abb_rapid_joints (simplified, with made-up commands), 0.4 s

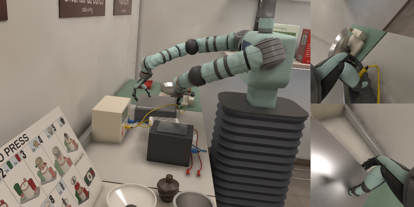R joints 73 40 -83 59 100 -69 54, 579 -206 83, -41 -3 -91, 91 5 -41, 66, tips 13 0 105, 18 78 105, 3 79 105. L joints 71 -4 -88 59 87 -40 -5, 366 -222 33, 4 0 -100, 1 100 0, 6, tips 17 -25 90, 16 -51 92, 6 -37 53. Torso joints 304. Base. Camera 392 1365 574, 7 -95 -31, -99 -10 8
T_ROB_R: MoveAbsJ [73.3,39.7,-83.0,59.3,99.6,-69.3,53.5], v10, fine, tool0;
T_ROB_R: g_MoveTo 66.0;
T_ROB_R: Set_thumb [12.5,0.0,104.8];
T_ROB_R: Set_index [18.0,78.4,105.2];
T_ROB_R: Set_middle [3.4,78.7,105.5];
T_ROB_L: MoveAbsJ [71.2,-3.6,-88.0,59.0,86.8,-39.6,-4.8], v10, fine, tool0;
T_ROB_L: g_MoveTo 6.0;
T_ROB_L: Set_thumb [17.4,-25.4,90.4];
T_ROB_L: Set_index [15.9,-50.7,92.3];
T_ROB_L: Set_middle [5.7,-37.3,52.7];
Set_torso [304.4];
Set_base [0.0,0.0,0.0];

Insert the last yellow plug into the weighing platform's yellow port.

T_ROB_R: MoveAbsJ [73.3,39.7,-83.0,59.5,99.6,-69.2,53.7], v10, fine, tool0;
T_ROB_R: g_MoveTo 66.4;
T_ROB_R: Set_thumb [12.6,-0.3,104.8];
T_ROB_R: Set_index [18.1,78.5,105.2];
T_ROB_R: Set_middle [3.3,78.9,105.5];
T_ROB_L: MoveAbsJ [69.0,-4.0,-84.9,57.4,96.3,-43.8,-22.1], v40, fine, tool0;
T_ROB_L: g_MoveTo 13.0;
T_ROB_L: Set_thumb [14.8,-21.5,90.5];
T_ROB_L: Set_index [14.2,-57.2,91.7];
T_ROB_L: Set_middle [5.7,-36.9,59.6];
Set_base [-0.2,0.0,0.0];
